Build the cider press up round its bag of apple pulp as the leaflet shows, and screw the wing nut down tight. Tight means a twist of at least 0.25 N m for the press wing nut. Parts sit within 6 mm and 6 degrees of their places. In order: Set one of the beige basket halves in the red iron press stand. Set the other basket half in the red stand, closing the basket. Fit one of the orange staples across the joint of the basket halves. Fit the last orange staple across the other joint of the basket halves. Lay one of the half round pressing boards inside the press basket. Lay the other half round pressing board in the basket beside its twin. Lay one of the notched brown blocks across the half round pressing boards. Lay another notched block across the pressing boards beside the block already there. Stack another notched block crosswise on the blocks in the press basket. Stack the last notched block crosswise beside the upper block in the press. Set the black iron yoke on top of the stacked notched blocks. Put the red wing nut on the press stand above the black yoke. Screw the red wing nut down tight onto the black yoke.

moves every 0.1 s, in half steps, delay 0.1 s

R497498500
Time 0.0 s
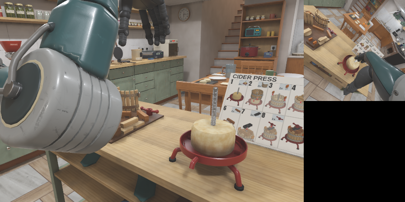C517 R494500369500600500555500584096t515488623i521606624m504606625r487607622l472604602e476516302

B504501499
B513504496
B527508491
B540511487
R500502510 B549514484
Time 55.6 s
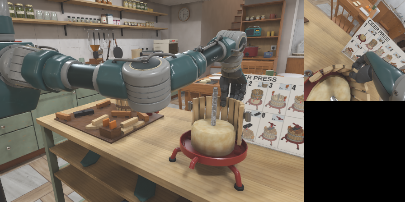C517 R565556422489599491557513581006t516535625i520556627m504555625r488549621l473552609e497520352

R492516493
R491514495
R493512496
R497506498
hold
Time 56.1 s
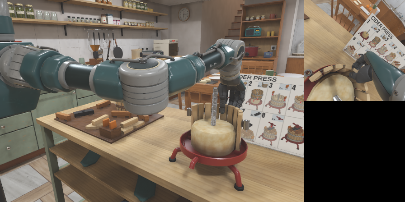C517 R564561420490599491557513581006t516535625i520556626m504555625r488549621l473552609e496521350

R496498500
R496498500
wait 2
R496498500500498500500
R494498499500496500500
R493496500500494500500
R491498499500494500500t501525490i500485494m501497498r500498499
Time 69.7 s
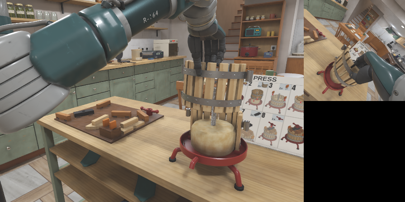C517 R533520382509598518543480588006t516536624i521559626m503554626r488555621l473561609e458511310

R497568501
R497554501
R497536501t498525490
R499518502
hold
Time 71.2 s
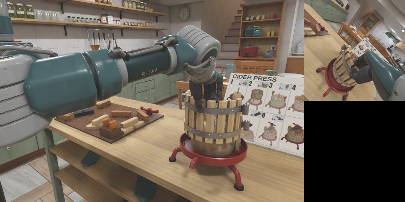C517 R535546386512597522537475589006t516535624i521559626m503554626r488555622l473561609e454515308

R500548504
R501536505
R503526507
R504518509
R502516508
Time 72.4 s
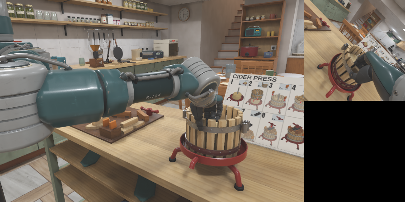C517 R537560388513597522537475589008t516535624i521560626m503555626r488556621l473561609e456517309

Rt500499500i500501500m500501500r500501500l500502500
Rt500498500i500502500m500502500r500502500l500503500
R497500501t500498500i500502500m500502500r500503500l500503500
Rt499495500i500505500m500507500r500507500l500505500
Rt499491500i500509500m500513500r500510500l500510500
Rt499493500i500506500r500510500l500507500
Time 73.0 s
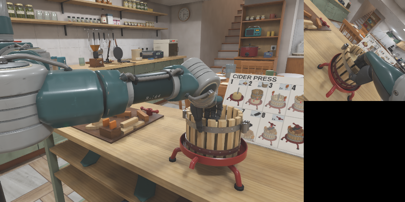C517 R537560388513597522537475589018t516530625i521565626m503561626r488562621l473567609e456517309

Rm500506500l500503500
hold
hold
R499496502
R499478502
R496456502e502502501
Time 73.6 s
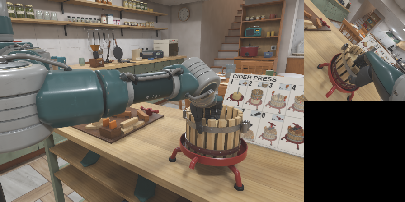C517 R537560388513597522537475589031t515524624i521569626m503569626r488570621l473572609e456517309

R490434508500496500500e505504503
R482426515500492500500t500501500i500498500m501499500r500498500l500498500
R469440528497488501500t501506499i500496499m501497499
R455464541495482501500t500502500i500498500m500498500
R439488555495474501500m500499500
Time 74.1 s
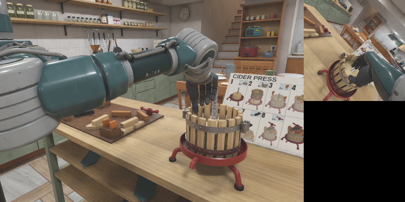C517 R532545392511597522531476592025t515527624i521567625m504568625r488568621l473571609e457516309

R427510564493468503500
R421522569493466503500
R417528572493466503500
R416528574495466501500
R416530574493466500500e536502522
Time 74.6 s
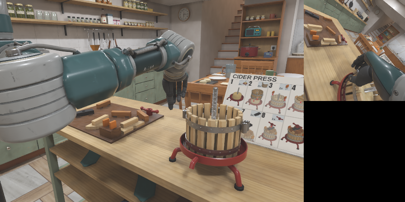C517 R513549408504598518505482598026t515526624i521567626m504567626r488568621l473570609e461515312

R416530574493464500500e544504528
R416528574493464500500
R416526574494466499500
R415528573494466499500
R415530573494464499500
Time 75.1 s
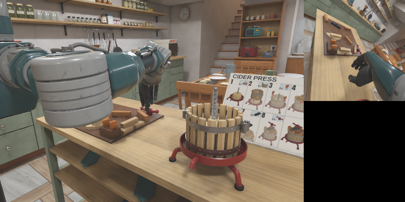C517 R492556427500599512474488596026t515526624i521567626m504567626r488568621l473570609e473514320

R415528573494464499500
R415528573494466499500
R415528573495466497500
R415528573495466497500
R415528573495466497500e560508610
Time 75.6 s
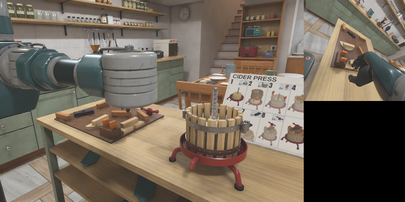C517 R470564445499600506445494583026t515526624i521567626m504567626r488568621l473570609e490515339

R414528570495466497500e550508619
R417528569496466495500e541508627
R425530560498470496500e527512614
R439530547498476496500
R463526527498486499500
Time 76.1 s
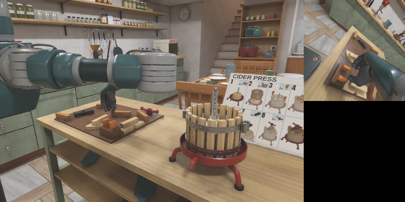C517 R450572462501600501424500564026t515526624i521567626m504567626r488568621l473570609e503518371

R481520512500494500500
hold
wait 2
R497500501
R497500501
hold
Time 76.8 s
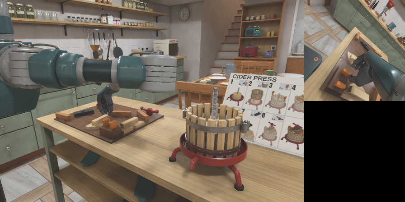C517 R447576464501600501421500561026t515526624i521567626m504567626r488568621l473570609e504520379

hold
R497500501
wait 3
R493508496500498500500
R491516492t500502500i500498500m500498500r500498500l500498500
R490528489500498500500t500505499i500496499m500498499
R492534490t500502500i500499500m500498500
R494530494
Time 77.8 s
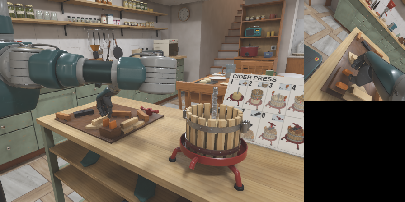C517 R446579463501600501420500560022t515528624i521565625m504566625r488566621l473569609e504521378

R497520498i500501500
R497510501
hold
hold
Rt500503500i500498500m500497500r500498500l500498500
Rt500505500i500496500m500494500r500496500l500495500
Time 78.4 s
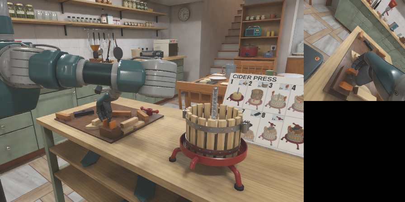C517 R446584463501600501420500560022t515528624i521565625m504565626r488566621l473569609e503523378

Rt500505500i500496500r500496500
Rt500505500i500495500m500494500r500495500l500496500
Rt500505500i500495500m500494500r500495500l499496500
Rt500503500i500495500m500497500r500495500l499496500
Rt500502499i500498500m500498499r500495500l500495500
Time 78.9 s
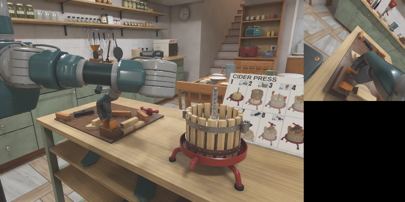C517 R446584463501600501420500560010t515534625i521559626m504558626r488559621l473562609e503523378

Rt500508498i500498499m500497499r500494500l500493500
Rt501513496i500495498m500496498
Rt501517494i499493497m500495497
R497498498t501515495
R497486498t501515495i499491497m500493497r500499500l500499500
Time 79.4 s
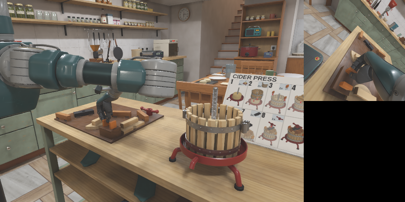C517 R446584463501600501420500560007t515536624i521559626m504557626r488552622l472554609e503523378

R497468501i500491497
R497448501
R498434499
R499426497e502470489
R509430493e500468484
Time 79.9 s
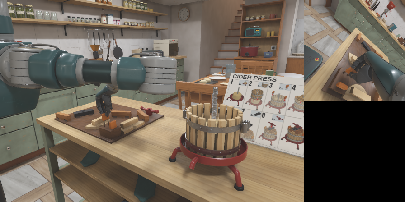C517 R446574463501600501420500560007t515536624i521559625m503557626r488551622l472553609e504520378

R531440483
R557450471500500500500
R578458458
R588464450500502500500
R593468450
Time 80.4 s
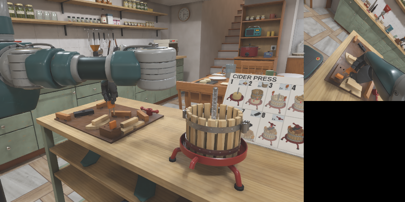C517 R457559457501600502420500560007t515536624i521559625m503557626r488551622l472553609e502515367

R594468451
R594468451
R594468451498502499500
R593466450
R594466451498502499500
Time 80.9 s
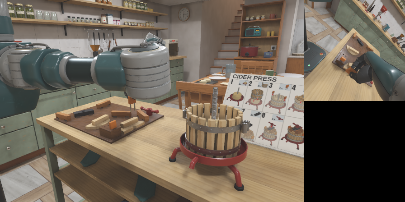C517 R482551444500600502421499561007t515536624i521559625m503557626r488551622l472553609e497514351

R594466451498502499500
R594466451e493492491
R594466449e496492495
R593468450498502499500e500490504
R594468451
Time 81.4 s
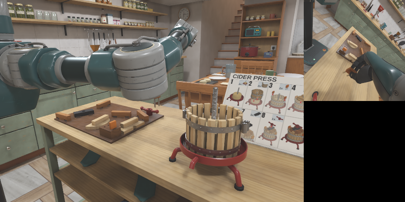C517 R507542432500600502422499562007t515536624i521559625m503557626r488551622l472553609e495513347

R590468454497502498500
R577480460t500515495
R560492470
R534504483
R513510494
